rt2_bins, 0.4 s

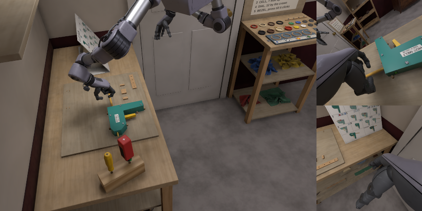R 222 -64 1049, -37 44 -82, 92 6 -39, 96, tips 15 -12 123, 26 105 124, 5 106 125, -16 106 122, -40 102 103. L 183 516 946, 0 2 -100, 41 91 2, 14, tips 15 -26 108, 23 -66 109, 5 -44 74, -11 -40 66, -27 -38 59. Base. Camera -706 1142 1846, 47 -57 -68, -79 -61 -4

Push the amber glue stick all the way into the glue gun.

0 128 128 128 128 128 128 0 128 128 128 128 128 128 128 128 128 128 128 128 128 128 128 134 103 160 126 130 137 218 128 128 128 128 128 128 128 128 128 128 128 128 128 128 128 128 128 128
